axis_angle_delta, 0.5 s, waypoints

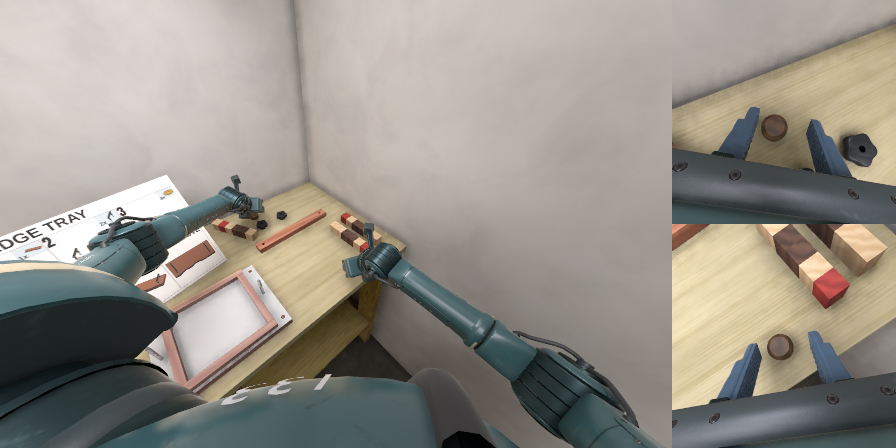R 521 136 44, 46 40 -79, 65 -76 0, 54. L 626 585 46, 62 31 -72, 42 -91 -2, 54. Base. Camera 107 31 576, 70 28 -66, 38 -93 0

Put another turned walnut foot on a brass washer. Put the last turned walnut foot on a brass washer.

right position: 0.0 0.9 -2.0
left position: -0.2 0.7 -2.1
base: 0.0 0.0 0.0
